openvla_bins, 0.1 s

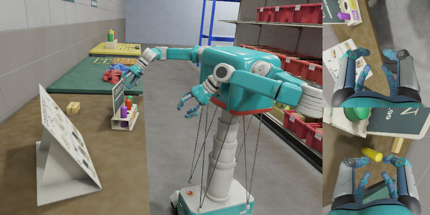R -207 -136 1412, -63 77 4, -74 -62 26, 43, tips 0 -28 123, 28 0 123, 0 28 123, -29 0 123. L 95 9 977, -65 63 43, 70 27 66, 44, tips 0 29 123, 28 0 123, 0 -28 123, -29 0 123. Base. Camera 523, 5 -94 -35

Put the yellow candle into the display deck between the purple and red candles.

127 128 128 128 128 128 87 128 128 128 128 128 128 128 128 128 128 128 128 128 128 128 128 128 128 88 128 128 128 128 128 128 128 128 128 128 128 128 128 128 128
